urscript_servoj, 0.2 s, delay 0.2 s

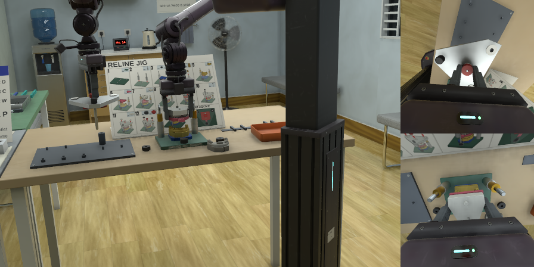R joints 70 12 -109 88 -66 -19 24, 376 -4 93, 0 0 -100, -62 -79 0, 72. L joints 93 41 -117 89 -65 3 25, 512 234 197, 0 0 -100, 92 -39 0, 26. Torso joints 897. Base. Camera -602 1088 413, 61 -75 -26, -78 -62 -5
servoj([1.2261, 0.2032, -1.9046, 1.5406, -1.1564, -0.3282, 0.4215]) # right
rq_move(88) # right
servoj([1.6310, 0.7072, -2.0470, 1.5504, -1.1283, 0.0495, 0.4440]) # left
rq_move(195) # left
set_torso([0.897])
set_base([0.000, 0.000, 0.0000])

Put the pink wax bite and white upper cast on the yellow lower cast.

servoj([1.2219, 0.2026, -1.9076, 1.5360, -1.1490, -0.3320, 0.4169]) # right
rq_move(112) # right
servoj([1.6341, 0.7089, -2.0460, 1.5533, -1.1319, 0.0505, 0.4450]) # left
rq_move(254) # left
